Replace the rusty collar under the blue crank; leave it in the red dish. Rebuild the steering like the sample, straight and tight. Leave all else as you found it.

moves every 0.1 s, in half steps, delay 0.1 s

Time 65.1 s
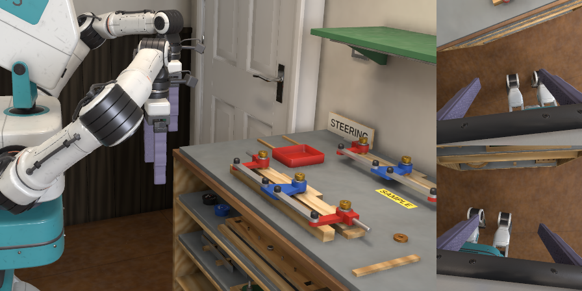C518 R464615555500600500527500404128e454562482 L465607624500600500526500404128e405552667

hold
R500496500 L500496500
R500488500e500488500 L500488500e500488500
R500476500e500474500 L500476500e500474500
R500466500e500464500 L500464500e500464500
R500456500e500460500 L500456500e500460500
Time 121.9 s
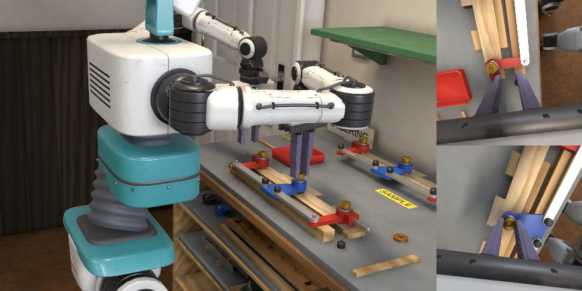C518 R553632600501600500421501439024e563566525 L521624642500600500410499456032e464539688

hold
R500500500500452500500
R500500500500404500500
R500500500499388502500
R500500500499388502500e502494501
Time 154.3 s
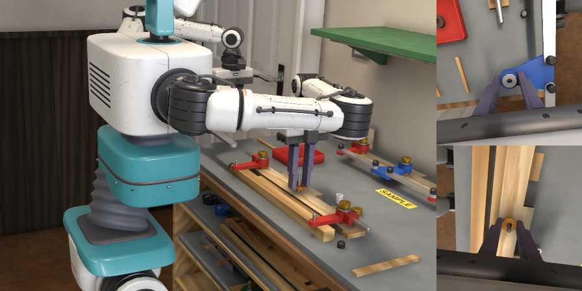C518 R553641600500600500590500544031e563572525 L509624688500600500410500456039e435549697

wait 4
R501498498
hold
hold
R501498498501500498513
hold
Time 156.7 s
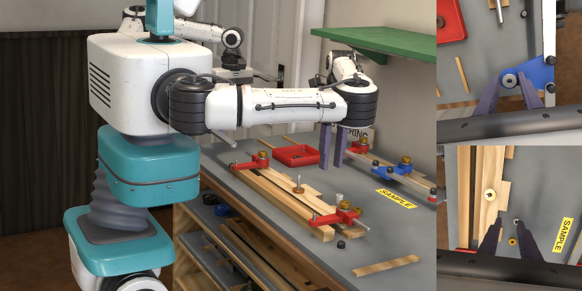C518 R574625595500600500590500544034e564564521 L509624688500600500410500456039e435549697

R529554493e501518503
R508542498e501518503
R500524500
hold
R500500500
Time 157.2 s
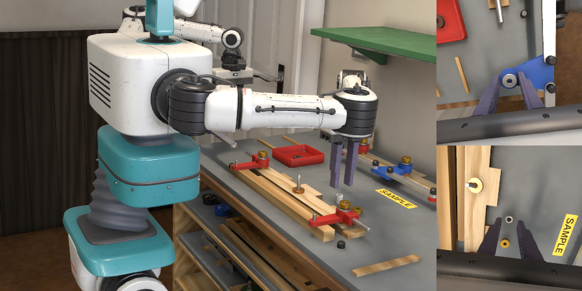C518 R579636594500600500590500544034e564568520 L509625688500600500410500456039e435549697

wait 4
R497500501
hold
hold
hold
R500512500
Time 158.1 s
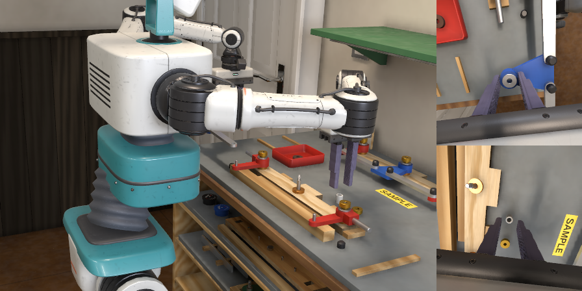C518 R579636594500600500590500544034e564568520 L509624688500600500410500456039e435549697

R500526500
R501534498
R501536498
R500534500
R500526500
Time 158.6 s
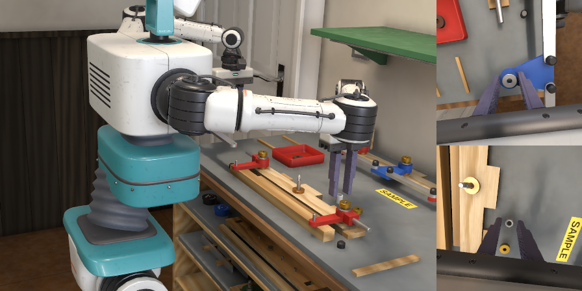C518 R579643594500600500590500544034e564572520 L509624688500600500410500456039e435549697

R500514500
R500504500
hold
R500500500500500500479
hold
hold
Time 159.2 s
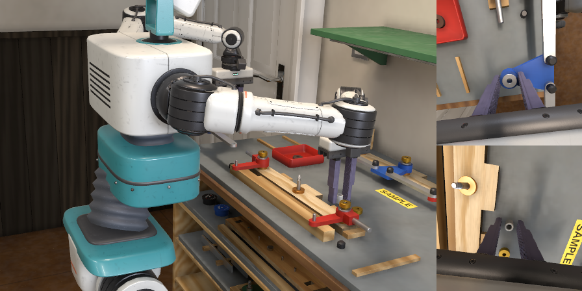C518 R579646594500600500590500544034e564573520 L509624688500600500410500456039e435549697

hold
hold
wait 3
R500480500
R500458500
R500436500
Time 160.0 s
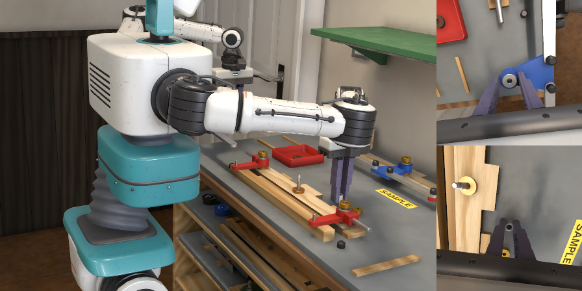C518 R579645594500600500590500544017e564573520 L509625688500600500410500456039e435549697

R498422499
R489418502e499456504 Le503496499
R471426507e500460507
R440454517e498474513 Le500500500
R413484525
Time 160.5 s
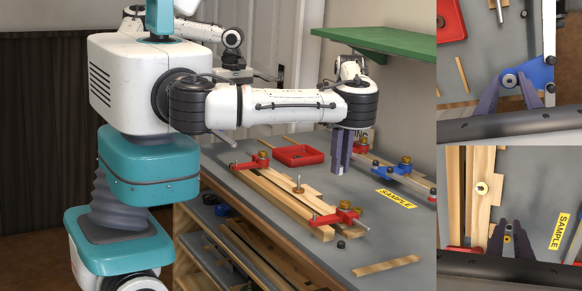C518 R576625595501600500590499544017e564563520 L509624688500600500410500456039e435548697

R403498526
R410500526499500502500
R437510518
R466520508
R486516503
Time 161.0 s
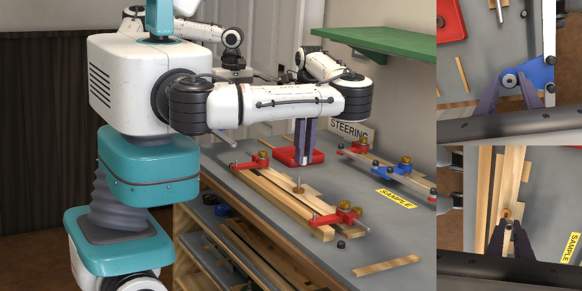C518 R554624601501600500590499544017e563562527 L509624688500600500410500456039e435549697

hold
hold
R505508493
R507518486
R505520489
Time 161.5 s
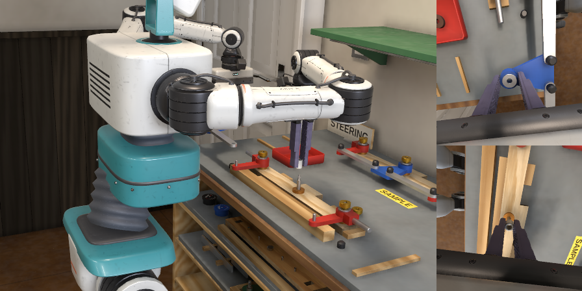C518 R552626601500600500590500544017e563564527 L509625688500600500410500456039e435549697

R502518497
R500518500
R500520500
R500528500
R500534500
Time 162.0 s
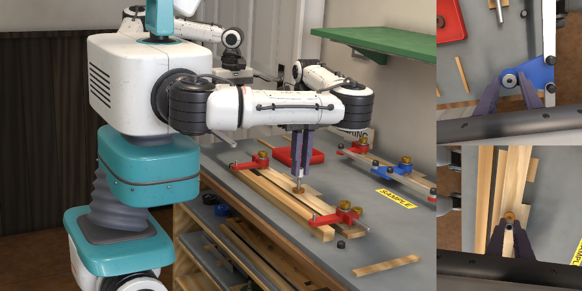C518 R553632600500600500590500544017e563567525 L509625688500600500410500456039e435549697

R500534500
R501530498
R500518500e500502500
R500506500
hold
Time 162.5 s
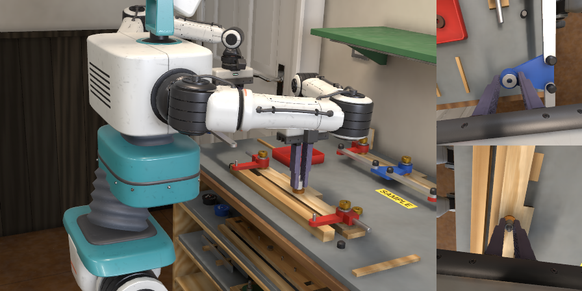C518 R553640600500600500590500544017e563570525 L509624688500600500410500456039e435549697

hold
R500500500500500500513 L509498484
L516498465
L526498445
L532498432
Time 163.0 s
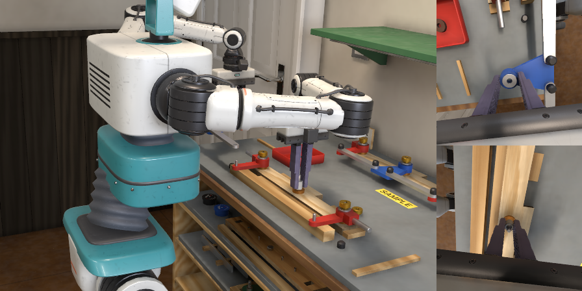C518 R553640600500600500590500544017e563570525 L511625685500600500410500456039e437548697

L536498426e556482490
L539496425e559476485
L537498424e561478481
R500496500 L536498423e562486480
R500484500 L536498423e563486475
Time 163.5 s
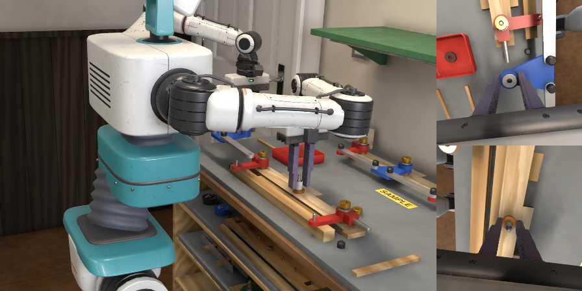C518 R553640600500600500590500544030e563570525 L521625665500600501410500456039e453543693

R500468500 L539496422e564484471
R501448498 L539496422e564486466
R506434495500500500503 L537498424e564490464
R528444480 L537498424e560490461
R554462464500500500506 L537498424
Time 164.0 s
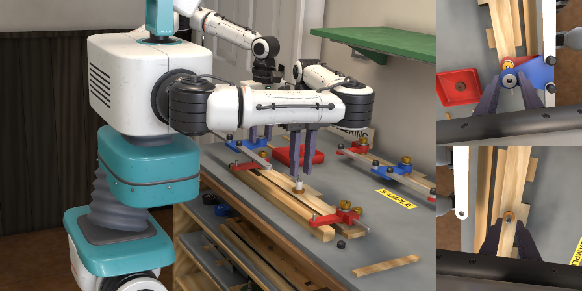C518 R554629599500600500590500544030e563565525 L531625644500600500410500456039e471540685

R570482454 L537498424
R575494450500500500509 L537498424
R579500448 L537496424e553496447
R579502448500500500503 L537496424e551496443
R575510450 L537498424e549504442
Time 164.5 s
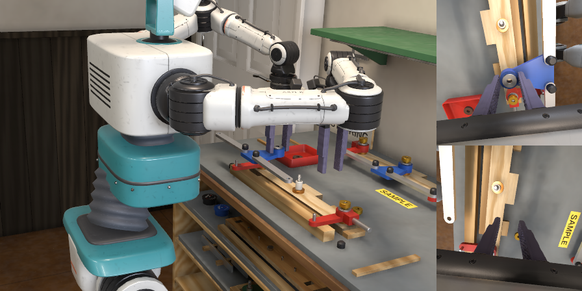C518 R572624587500600500590500544039e564563512 L542625623500600500410500456039e488539671

R568520454 L537500424e546508440
R545542470 L536498426e542508439
R522558486 L533496430e536508440
R508554496 L526498445e527510453
R503538499 L519498462e517508468
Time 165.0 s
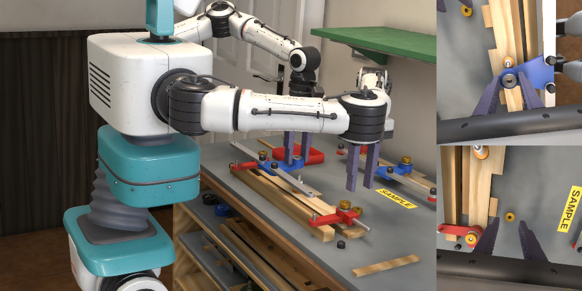C518 R587633577500600500590500544042e564567506 L552625602499600501410500456039e500540653

R499518502 L510496482e509504484
Le501498496
hold
hold
L500498500
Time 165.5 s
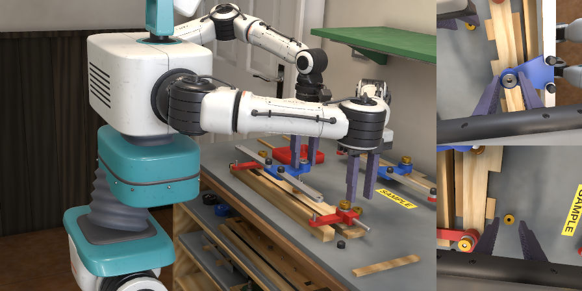C518 R587638577500600500590500544042e564569506 L554625597500600500410500456039e502541649

hold
R500506500 L498504503
R498516499 L493516510
R498524499 L492526512
R499530502 L494530508
R499530502 L496528502
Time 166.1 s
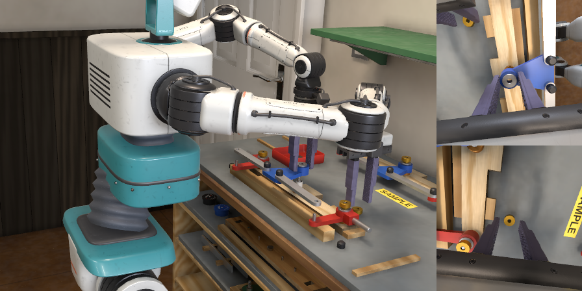C518 R587641577500600500590500544042e564571505 L554628599500600500410500456039e502543650

R500524500 L499520502
R500514500500500500460 L498514499
R500506500500500500460 L498512499
R500502500500500500460 L498508499
hold
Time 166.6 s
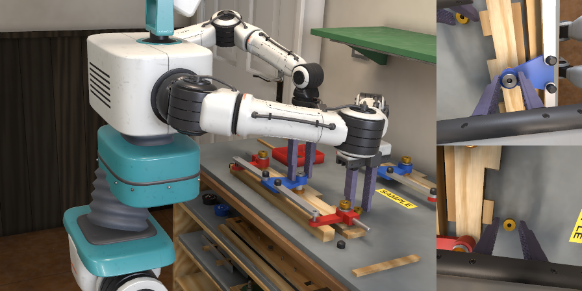C518 R587646577500600500590500544042e564573506 L553634599500600500410500456039e503546651

R500500500500500500476 L500498500
hold
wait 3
L498504499
L498512499
L500516500
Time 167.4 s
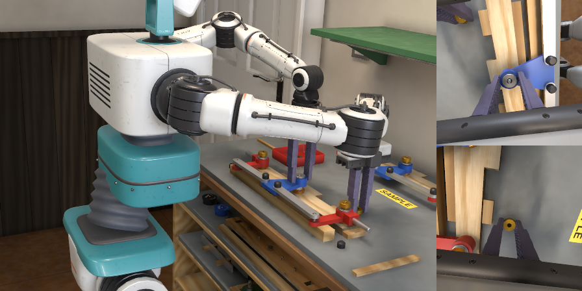C518 R587646577500600500590500544024e564573506 L553636599500600500410500456039e503547651

L500516500500500500513
hold
L498502499
hold
hold
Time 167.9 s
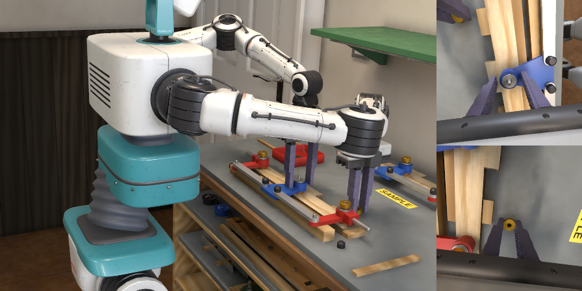C518 R587646577500600500590500544024e564573506 L553639599500600500410500456052e504548651

hold
R500498500
R500482500
R500462500
R500442500e503468499
R499426502e501460498 L500496500e498492499
R493420503500496500500 L500482500e496480499
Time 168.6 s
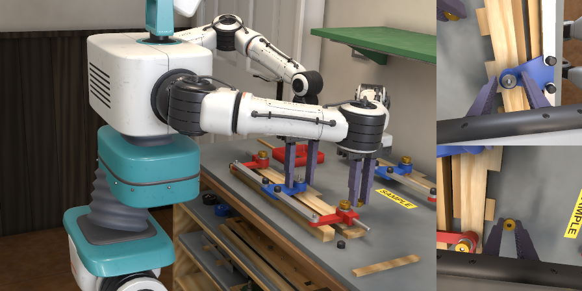C518 R587639577500600500590500544024e564570506 L553639599500600500410500456052e504549651

R485426507500486500500 L499466502
R474454514500454500500 L494448505
R464478521499422502500 L491434513500500500497
R453492526499406502500 L470450537
R449498528500402500500e500496517 L451476561e454472563
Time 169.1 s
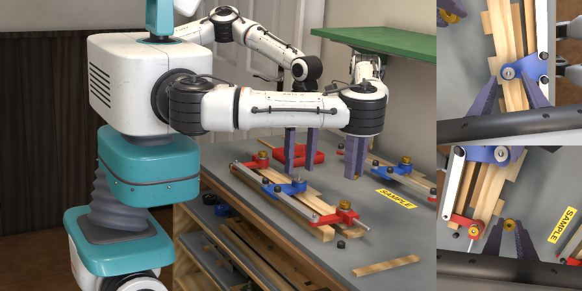C518 R582624580500600500570500572024e564563507 L552628600500600500410500456052e501542653

R448502530500402500500e500494517 L440492573499500502496e446478572
R448500530502404501500 L436498575499500502494e440486573
R446500529501404503500 L437500578e434492571
R446500529499402502500 L438500576
R449500528500402500500 L438500576
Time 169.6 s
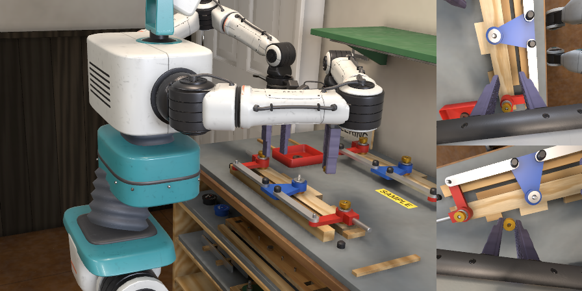C518 R568623588500600500484500599024e564563513 L537624620501600500410500456043e486537672

R449500528502404501500 L437500578502500501495
R450500527502408501500e498498528 L437500578e419502551
R457502524500416500500e498496528 L438502576501500503496e416502545
R472508517500442500500 L440506573
R484514509500470500500 L445518566
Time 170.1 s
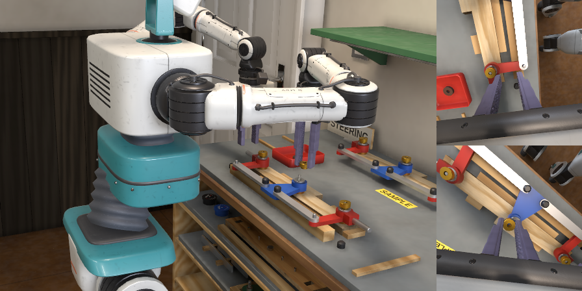C518 R554624595500600500414500550024e564563521 L519624641501600500410500456034e463538688

R493510503500488500500 L464542546
L483562522
L494556508
L499540502
L500520500
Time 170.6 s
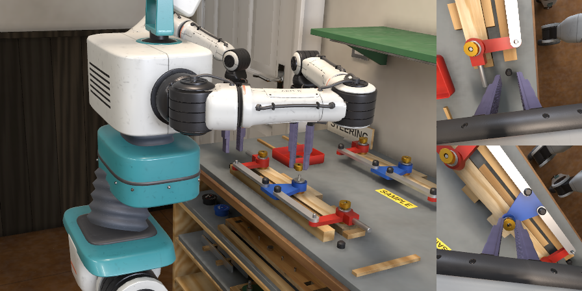C518 R552626597500600500407500538024e564564523 L511636651500600500410499456034e453546694

hold
hold
R500500500
hold
hold
L500498500
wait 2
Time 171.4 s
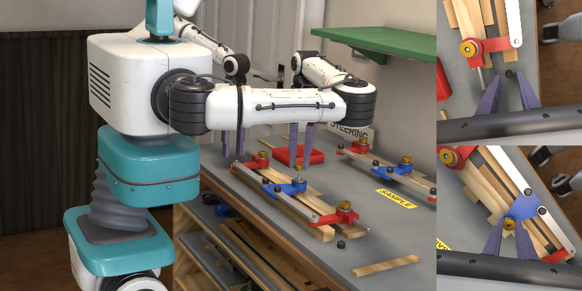C518 R552626597500600500407500538024e564564523 L511638651500600500410500456034e454547694

hold
R503504507
R505510513
R505512513
R505510511
R503510507
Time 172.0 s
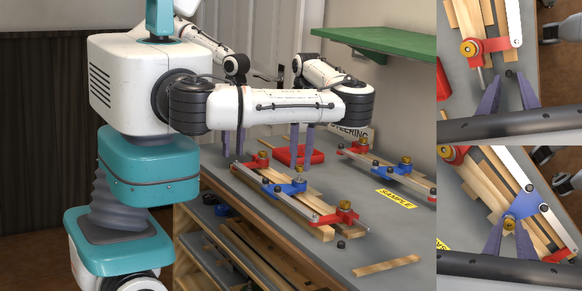C518 R553628599500600500407500538024e563565524 L511638651500600500410500456034e454547694

R501510503
R500512500
R500512500
R500514500
R500514500
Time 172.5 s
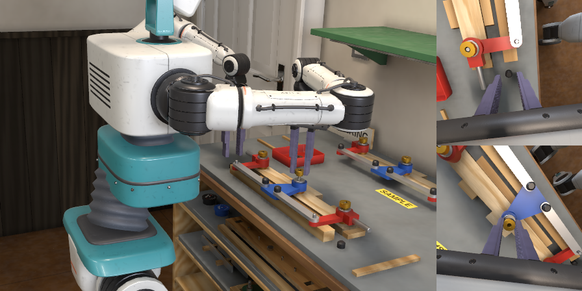C518 R553631600500600500407500538024e563567525 L511638651500600500410500456034e454547694

hold
hold
R500502500500548500500
R500502500500598500500e500500500
R500502500500614500500
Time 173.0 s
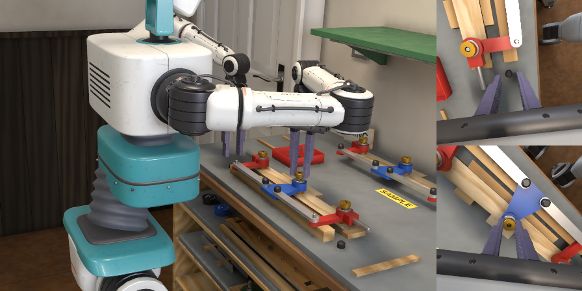C518 R553632600500600500420500560024e563568525 L511638651500600500410500456034e454547694

R500502500500616500500
R500502500500616500500e500502500
R500502500500616500500
R500502500500616500500
R500502500500616500500e500502500
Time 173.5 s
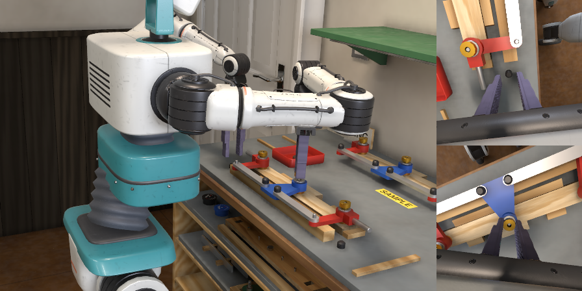C518 R553632599500600500517500599024e563568525 L511638651500600500410500456034e454547694

R499502502501616498500
R499502502501616498500
R499502502500616500500e500502500 L502500501
R499502502500616500500
R501502503500616500500
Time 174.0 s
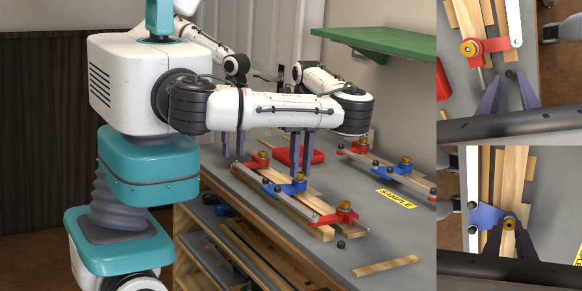C518 R553632599500600500595500530024e563569525 L511638651500600500410500456034e454547694

R501502503500616500500e500500500
R501502503501616498500 L500500500
R502502501501616498500
R502502501500616500500
R502502501500616500500e500502500
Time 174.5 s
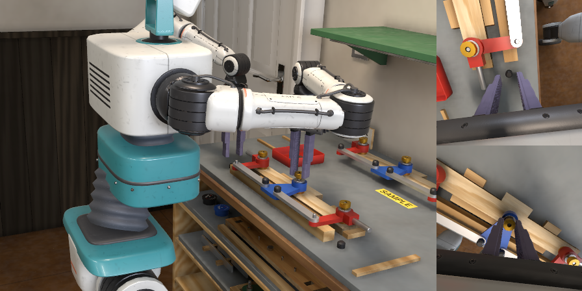C518 R553632599500600500570500428024e563570525 L511638651500600500410500456034e454547694

R502502501500616500500
R502502501498616499500
R502502501498616499500
R502502501501616498500e500500500
R502502501501616498500
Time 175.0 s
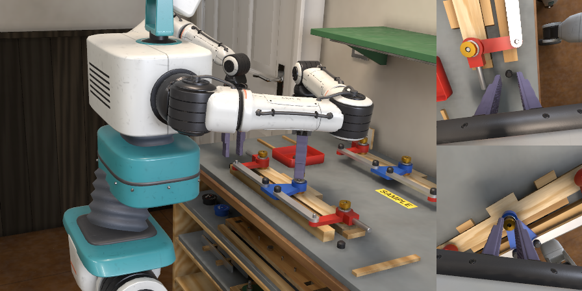C518 R553632599500600500468500405024e563571525 L511638651500600500410500456034e454547694

R502502501500608500510
R502502501500568500500
hold
R500502500500504500500
hold
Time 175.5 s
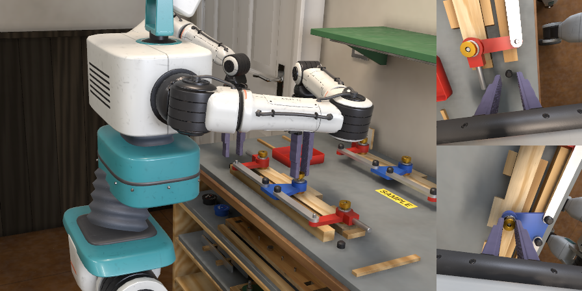C518 R553632600500600500418500442032e563572525 L511638651500600500410500456034e454547694

hold
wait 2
R502500501500450500500
R500500500500400500500e500494500
R500500500500382500500
R500500500500382500500
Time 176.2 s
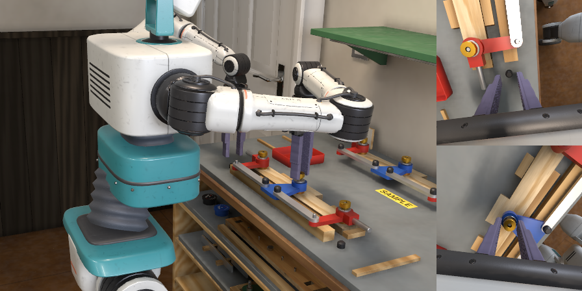C518 R553633600500600500444500417034e563571525 L511638652500600500410500456034e454547694

R500500500500382500500e501490498
R500500500500382500500
R501498498500382500500
R500500500500382500500
R500500500500382500500
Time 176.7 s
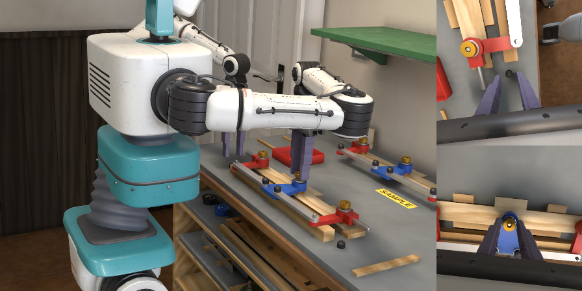C518 R553632599500600500551500414034e563570525 L511638651500600500410500456034e454547694

R500500500500382500500e499494504
R500500500500382500500
R500500500500382500500
R500500500500382500500
R500500500500382500500e501490503
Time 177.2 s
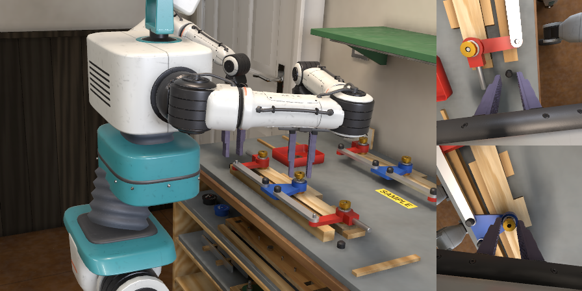C518 R553633599500600500600500508034e563569525 L511638652500600500410500456034e454546694

R500500500500382500500 Le498496499
R500500500500382500500
R500500500500380500500
R500500500500380500500
R500500500500382500500
